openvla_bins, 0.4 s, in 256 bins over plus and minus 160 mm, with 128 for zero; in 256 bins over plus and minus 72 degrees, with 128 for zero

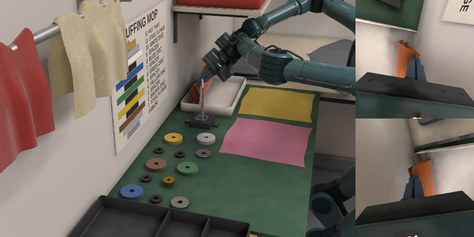R 135 -217 1784, -66 55 50, 69 71 12, 2. L 80 -132 1623, -65 56 52, -69 -71 -10, 2. Base. Camera 700, -1 -90 -44

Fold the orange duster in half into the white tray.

144 140 129 125 132 119 0 144 141 129 125 133 120 0 128 128 128
